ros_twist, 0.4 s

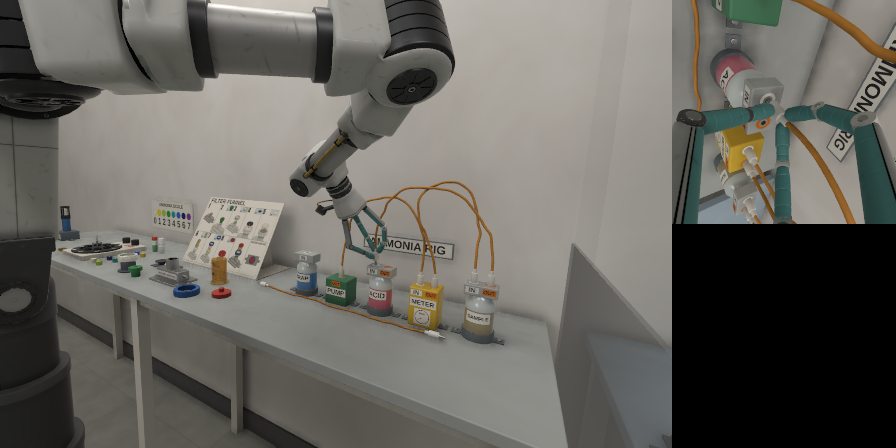R 683 -208 171, 60 -14 -79, 77 -17 62, 11, tips 0 -18 200, 8 3 196, -8 3 196. Base. Camera -36 -650 358, 77 62 -14, 63 -77 3

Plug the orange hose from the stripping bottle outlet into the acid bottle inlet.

twist: {linear: {x: -0.001, y: -0.001, z: -0.004}, angular: {x: 0.00, y: 0.00, z: 0.00}}
gripper: {position: 0.000}
thumb: {thumb_x: 0.000, thumb_y: 0.000, thumb_z: 0.000}
index: {index_x: 0.000, index_y: 0.000, index_z: 0.000}
middle: {middle_x: 0.000, middle_y: 0.000, middle_z: 0.000}
cmd_vel: {linear: {x: 0.000, y: 0.000}, angular: {z: 0.000}}
